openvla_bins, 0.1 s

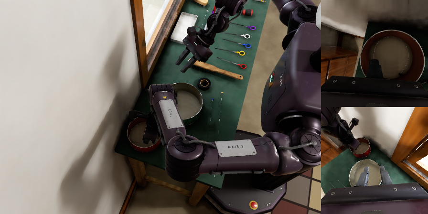R 81 -159 1062, -58 64 51, -50 -77 41, 30. L -57 136 1118, -27 62 74, 16 -73 67, 0. Camera 1103, -1 -46 -89

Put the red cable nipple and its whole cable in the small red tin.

128 128 128 128 128 128 69 130 129 133 125 118 130 0
